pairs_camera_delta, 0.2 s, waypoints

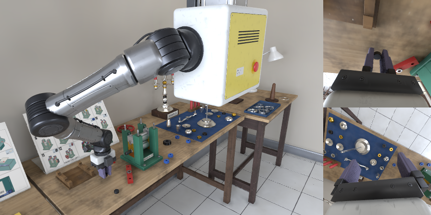R 245 -143 1338, 39 88 25, -12 32 -94, 94. L -248 288 1001, 2 95 33, 67 -25 70, 19. Base. Camera 625, -2 -95 -32

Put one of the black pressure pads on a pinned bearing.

R: position x=+0 y=-1 z=+0 | L: position x=+30 y=-85 z=+9 rotation rx=+0.0 ry=-0.1 rz=+0.1 grip=-19
